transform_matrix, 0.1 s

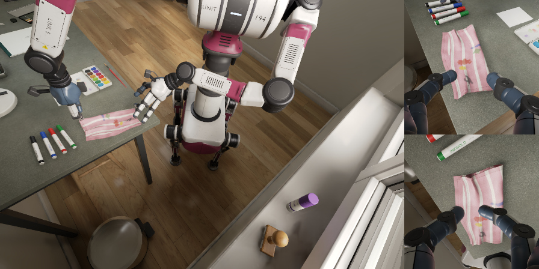R 419 -499 130, -1 -1 -100, -90 -43 1, 18, tips 0 -19 145, 23 103 129, 0 17 146, -23 103 129. L 316 -315 135, 19 -81 -56, -97 -24 2, 38, tips 0 29 145, 23 -102 130, 0 -27 147, -23 -101 130. Camera 838 -104 718, -56 9 -83, -7 99 15
right matrix: 0.434 -0.901 -0.005 0.419 -0.901 -0.434 -0.011 -0.499 0.007 0.009 -1.000 0.130; gripper: 0.018; thumb: 0.000 -0.019 0.145; index: 0.023 0.103 0.129; middle: 0.000 0.017 0.146; ring: -0.023 0.103 0.129
left matrix: 0.147 -0.970 0.193 0.316 -0.536 -0.242 -0.809 -0.315 0.831 0.015 -0.556 0.135; gripper: 0.038; thumb: 0.000 0.029 0.145; index: 0.023 -0.102 0.130; middle: 0.000 -0.027 0.147; ring: -0.023 -0.101 0.130

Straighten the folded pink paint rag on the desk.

right matrix: 0.436 -0.900 -0.012 0.417 -0.900 -0.436 -0.008 -0.499 0.002 0.014 -1.000 0.146; middle: 0.000 0.016 0.146
left thumb: 0.000 0.028 0.144; middle: 0.000 -0.027 0.146; ring: -0.023 -0.103 0.129
